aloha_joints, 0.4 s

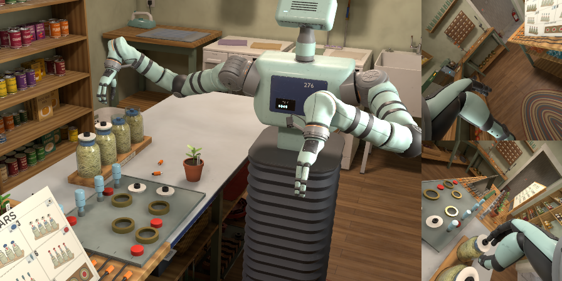R joints -31 56 81 85 123 -123 5, 116 -711 307, -1 -1 -100, 99 -12 -1, 30, tips 13 18 104, 18 61 106, 3 61 105. L joints 71 39 -42 98 85 -117 96, 554 109 322, 0 0 -100, -100 0 0, 81, tips 13 10 103, 18 -89 104, 3 -90 105. Torso joints 314. Base. Camera 1678 261 901, -87 -31 -39, -34 94 2
[1.233, 0.685, -0.730, 1.705, 1.482, -2.050, 1.669, 1.00, 0.013, 0.010, 0.103, 0.018, -0.089, 0.104, 0.003, -0.090, 0.105, -0.535, 0.985, 1.415, 1.487, 2.140, -2.153, 0.080, 0.37, 0.013, 0.018, 0.104, 0.018, 0.061, 0.106, 0.003, 0.061, 0.105, 0.314, 0.000, 0.000, 0.000]

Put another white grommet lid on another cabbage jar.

[1.231, 0.684, -0.730, 1.705, 1.480, -2.049, 1.668, 1.00, 0.013, 0.010, 0.103, 0.018, -0.089, 0.104, 0.003, -0.090, 0.105, -0.585, 0.850, 1.303, 1.944, 1.778, -1.960, 0.706, 0.37, 0.013, 0.018, 0.105, 0.018, 0.060, 0.106, 0.003, 0.061, 0.105, 0.314, 0.000, 0.000, 0.000]
